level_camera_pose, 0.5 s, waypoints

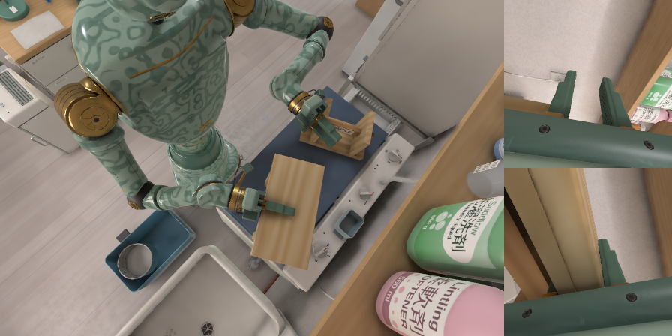R 141 621 72, 97 -1 -25, -1 -100 0, 26. L 267 589 265, 62 0 -78, -1 -100 -1, 30. Base. Camera 1776, 7 95 29, 100 -7 0
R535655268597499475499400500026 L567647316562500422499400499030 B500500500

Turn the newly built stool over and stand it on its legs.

R543676283597499477499400500016 L577645324570500429500400499030
